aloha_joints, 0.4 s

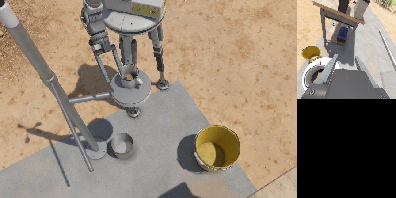R joints -18 32 -29 142 -57 -59 4, 459 77 1011, 61 50 -61, 74 -64 22, 56. Torso joints 373. Camera 958 376 1936, -42 -14 -90, -27 96 -2
[-0.318, 0.565, -0.514, 2.472, -0.993, -1.024, 0.073, 0.70, 0.373]

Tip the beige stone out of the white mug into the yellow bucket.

[-0.107, 0.745, -0.503, 2.491, -1.251, -1.283, 0.155, 0.70, 0.373]
